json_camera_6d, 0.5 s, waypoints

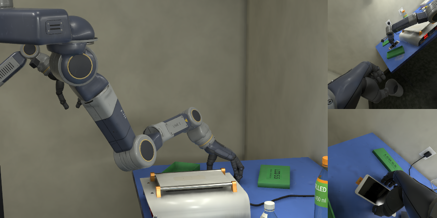R 197 227 1806, 4 98 21, 99 -6 10, 68, tips 15 5 124, 21 89 126, 4 88 125, -13 88 122, -27 87 110. L -318 -15 1897, 12 97 21, -99 13 -1, 24, tips 15 -27 124, 21 -66 125, 4 -66 125, -12 -66 121, -28 -69 109. Camera 611, -1 -98 -21
{"right": {"position": [0.197, 0.227, 1.806], "rotation": [-0.107, -0.205, 0.973, 0.994, -0.058, 0.097], "gripper": 0.068, "thumb": [0.015, 0.005, 0.124], "index": [0.021, 0.089, 0.126], "middle": [0.004, 0.088, 0.125], "ring": [-0.013, 0.088, 0.122], "little": [-0.027, 0.087, 0.110]}, "left": {"position": [-0.318, -0.015, 1.897], "rotation": [0.033, 0.203, -0.979, -0.992, 0.127, -0.007], "gripper": 0.024, "thumb": [0.015, -0.027, 0.124], "index": [0.021, -0.066, 0.125], "middle": [0.004, -0.066, 0.125], "ring": [-0.012, -0.066, 0.121], "little": [-0.028, -0.069, 0.109]}}

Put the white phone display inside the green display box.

{"right": {"position": [0.196, 0.232, 1.806], "rotation": [-0.107, -0.204, 0.973, 0.994, -0.058, 0.098], "gripper": 0.058, "thumb": [0.015, 0.012, 0.124], "index": [0.021, 0.085, 0.126], "middle": [0.004, 0.083, 0.125], "ring": [-0.013, 0.083, 0.122], "little": [-0.028, 0.086, 0.109]}, "left": {"position": [-0.319, -0.015, 1.897], "rotation": [0.033, 0.204, -0.979, -0.992, 0.127, -0.007], "gripper": 0.024, "thumb": [0.015, -0.027, 0.124], "index": [0.021, -0.066, 0.125], "middle": [0.004, -0.065, 0.125], "ring": [-0.012, -0.066, 0.121], "little": [-0.027, -0.069, 0.109]}}
